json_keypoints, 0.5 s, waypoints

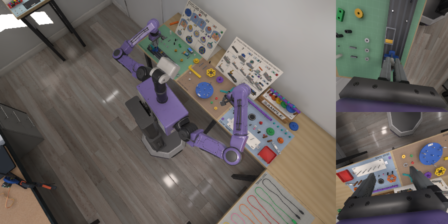R 390 -260 290, 0 0 -100, 0 100 0, 94. L 334 545 115, 0 0 -100, -99 -13 0, 13. Base. Camera -127 -380 1374, 15 28 -95, 82 -57 -4
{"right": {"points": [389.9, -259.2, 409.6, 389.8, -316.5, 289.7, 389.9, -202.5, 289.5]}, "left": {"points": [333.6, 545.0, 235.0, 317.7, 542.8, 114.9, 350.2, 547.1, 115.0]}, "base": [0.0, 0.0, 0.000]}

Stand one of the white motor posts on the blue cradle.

{"right": {"points": [389.9, -259.1, 409.8, 389.8, -316.4, 289.9, 389.9, -202.4, 289.6]}, "left": {"points": [333.7, 545.0, 228.6, 320.8, 543.3, 108.6, 347.3, 546.8, 108.6]}}
